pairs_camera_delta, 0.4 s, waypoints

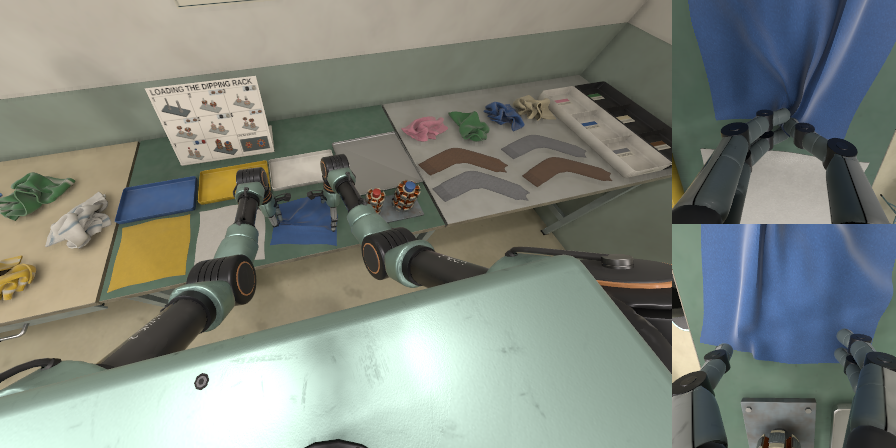R -26 -41 857, -9 54 84, -24 -83 51, 116, tips 0 -67 146, 12 66 147, -12 66 147. L -222 -16 850, 7 46 88, 24 85 -47, 0, tips 0 8 144, 12 -2 146, -12 -1 145. Base. Camera 769, 0 -48 -88

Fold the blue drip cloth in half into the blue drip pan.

R: position x=+3 y=+13 z=+6 rotation rx=-0.1 ry=+0.0 rz=+0.0 grip=+5 thumb thumb_x=+0 thumb_y=-3 thumb_z=-1 index index_x=+0 index_y=+2 index_z=+0 middle middle_x=+0 middle_y=+2 middle_z=+0 | L: position x=-1 y=-1 z=+8 thumb thumb_x=+0 thumb_y=-31 thumb_z=-21 index index_x=+0 index_y=+24 index_z=-15 middle middle_x=+0 middle_y=+23 middle_z=-14 | base forward=+0 left=+0 turn_left=+0.0
